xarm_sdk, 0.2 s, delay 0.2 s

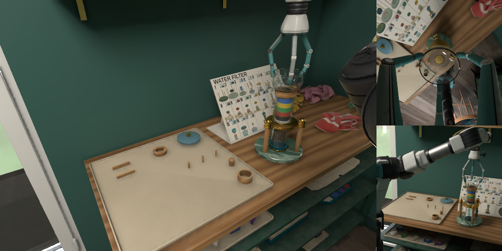R 86 -714 318, 0 0 -100, -85 52 0, 99, tips 0 -54 199, 48 28 200, -49 29 200. Base. Camera 225 164 575, 23 -85 -47, -97 -23 -6
arm.set_servo_cartesian([85.7, -714.0, 317.8, 179.9, 0.0, -121.4])
arm.set_gripper_position(479)
arm.move_thumb(0.0, -54.0, 199.3)
arm.move_index(48.1, 28.1, 199.7)
arm.move_middle(-49.5, 28.9, 199.7)
base.move(0.0, 0.0, 0.0)

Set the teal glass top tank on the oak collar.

arm.set_servo_cartesian([85.0, -714.0, 315.5, 179.9, 0.0, -121.4])
arm.set_gripper_position(496)
arm.move_thumb(0.0, -56.5, 199.3)
arm.move_index(49.8, 29.7, 199.9)
arm.move_middle(-51.2, 30.4, 199.9)
base.move(0.0, 0.1, 0.0)
